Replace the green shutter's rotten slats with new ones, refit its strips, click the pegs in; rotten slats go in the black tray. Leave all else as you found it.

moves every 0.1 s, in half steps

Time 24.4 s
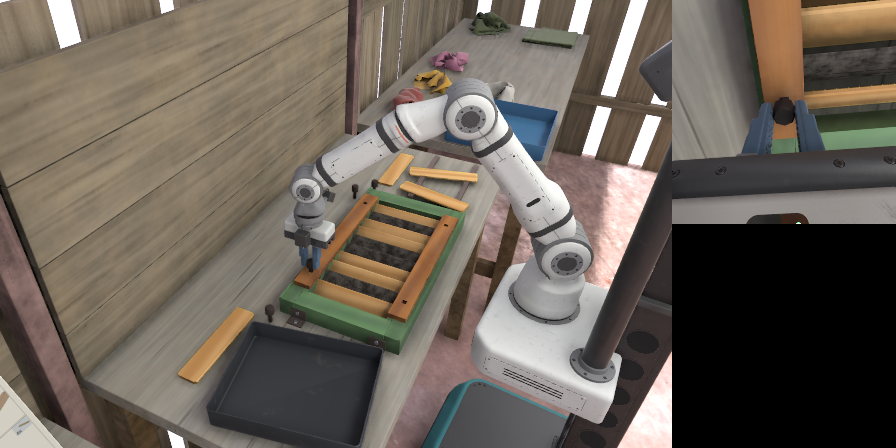C536 R484708503501600500589500454020e564603492

R459452481
R424478467
R404494457
R404506457
R423536463
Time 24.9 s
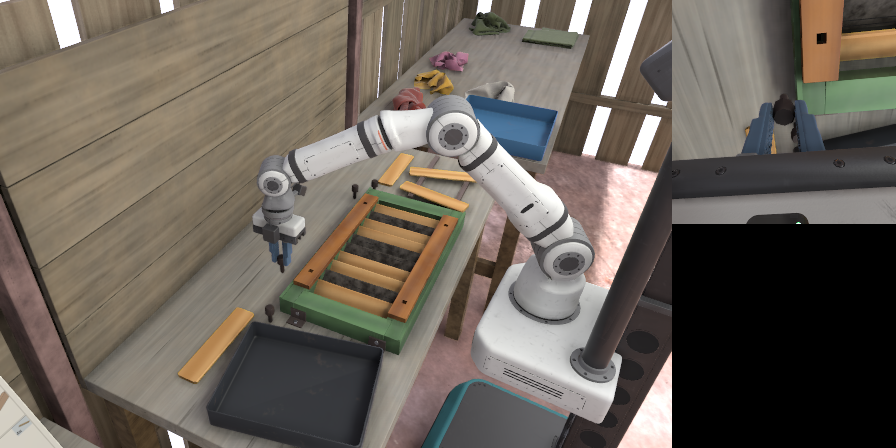C536 R465701495501600500589500454020e552613489

R443568473
R470580486
R492576497
R501556502
R503536501
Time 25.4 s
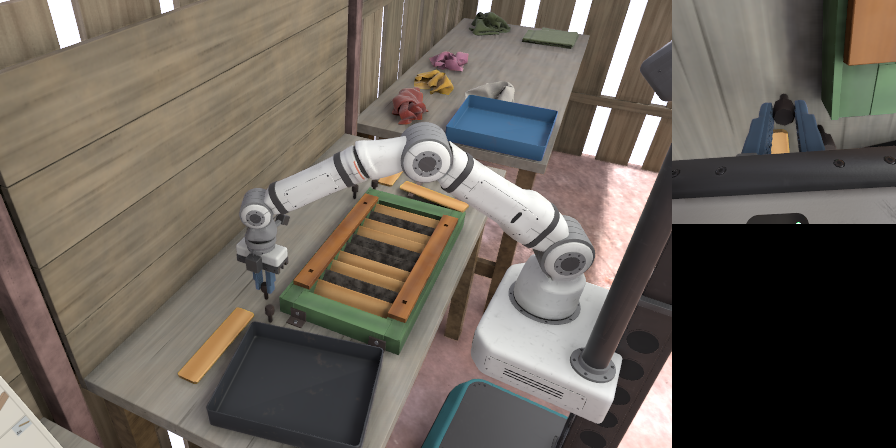C536 R457720491500600500589500454020e543625488

R502516499
hold
hold
R500504500499500498510
R500504500500500500509
